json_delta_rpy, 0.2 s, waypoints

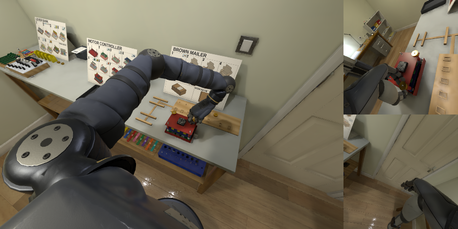R 358 -452 331, 0 0 -100, 100 0 0, 96, tips 15 -12 123, 21 106 124, 4 106 125, -13 107 122, -28 104 102. L 504 202 92, 2 -1 -100, 89 -46 3, 22, tips 15 -30 124, 25 -67 125, 6 -66 125, -10 -43 56, -22 -42 51. Base. Head 38 50. Camera 110 47 623, 50 40 -77, 62 -78 0

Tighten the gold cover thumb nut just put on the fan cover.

{"right": {"position": {"x": -0.1, "y": 0.1, "z": 0.1}}, "left": {"position": {"x": 0.3, "y": 1.4, "z": -0.1}, "rotation": {"roll": 0.0, "pitch": 0.0, "yaw": 22.0}, "grip": 0.32, "thumb": {"thumb_x": 0.0, "thumb_y": 5.3, "thumb_z": 0.0}, "index": {"index_x": -1.0, "index_y": -5.0, "index_z": 0.0}, "middle": {"middle_x": 0.0, "middle_y": -4.5, "middle_z": 0.0}, "ring": {"ring_x": 0.0, "ring_y": 2.0, "ring_z": 4.0}, "little": {"little_x": 0.0, "little_y": 0.0, "little_z": 3.0}}, "base": {"forward": 0.1, "left": 0.0, "turn_left": 0.0}, "head": {"pan": -0.2, "tilt": 0.0}}
